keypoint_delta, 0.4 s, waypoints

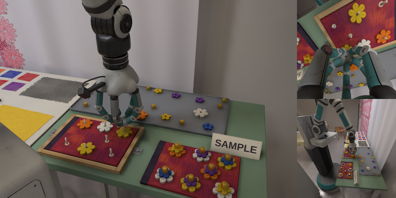R -84 415 580, 0 100 1, 11 -1 99, 30, tips 0 -22 146, 22 -7 147, 13 19 146, -14 19 146, -22 -7 147. Base. Camera 491, -2 53 85, 100 3 0

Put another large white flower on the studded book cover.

R478511430502500513499501484t500502499i495502498m498497498r503497498l505501498 B500500500
